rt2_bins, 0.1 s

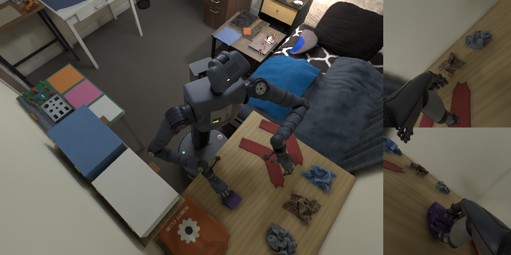R 439 -109 31, 38 13 -91, 87 30 40, 34, tips 15 23 124, 21 71 125, 4 71 126, -12 72 122, -28 74 109. L 463 226 122, 0 0 -100, -96 -29 0, 80, tips 15 1 125, 21 -94 126, 4 -94 125, -13 -94 122, -28 -94 107. Base. Camera 553 -333 1310, -41 15 -90, 41 91 -3

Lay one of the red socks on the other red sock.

0 125 126 128 128 128 128 164 128 128 128 128 128 128 128 128 128 128 128 128 128 128 128 128 128 128 128 128 128 43 128 128 128 128 128 128 128 128 128 128 128 128 128 128 128 128 128 128
